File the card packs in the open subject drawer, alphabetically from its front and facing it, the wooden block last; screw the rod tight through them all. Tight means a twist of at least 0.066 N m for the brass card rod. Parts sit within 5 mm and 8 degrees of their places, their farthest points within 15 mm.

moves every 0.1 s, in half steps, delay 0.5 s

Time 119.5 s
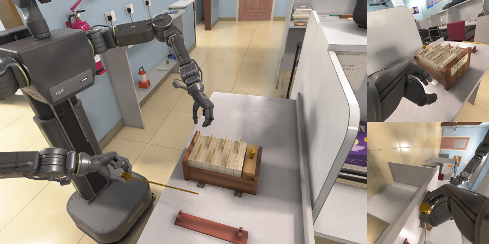C536 R445634367574562474533500594018t512523604i519555605m505555605r492536547l482535543e338581342 L509630421479590463423508563028t512481604i520441605m505441606r492466555l483468550e474565518

R490514586501500502500
R507516586502500501500
R516516583502500501500
R522518581
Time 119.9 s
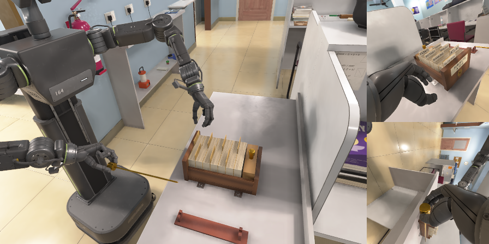C536 R431635379573563474533500594018t512524604i520554605m505555605r492536547l482535543e328581343 L509630421479590463423508563028t512481604i520441605m505441606r492466555l483468550e474565518

R521516577501500502500i498489497
R519514563
R515510550501500502500t502520493
R515508535m500491496
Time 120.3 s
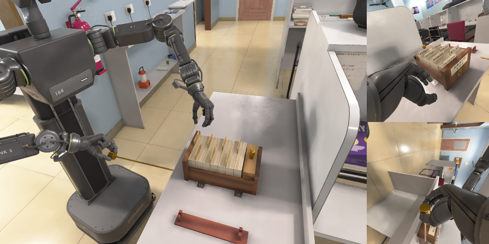C536 R428638394572564474533500594018t512523604i520554605m505555605r492536547l482535543e330589344 L509630421479590463423508563028t512481604i520441605m505441606r492466555l483468550e474565518

R513506530
R511504517
R511500509
R507500502
